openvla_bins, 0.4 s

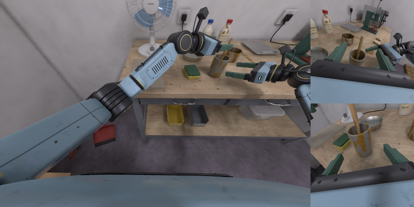R 381 -166 498, -62 -35 70, 75 -51 42, 110. L 272 -254 433, 91 -22 36, 40 71 -58, 80. Camera 353, 0 -63 -78

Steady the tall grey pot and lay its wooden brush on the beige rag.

118 121 138 128 128 128 255 141 126 135 129 128 125 135
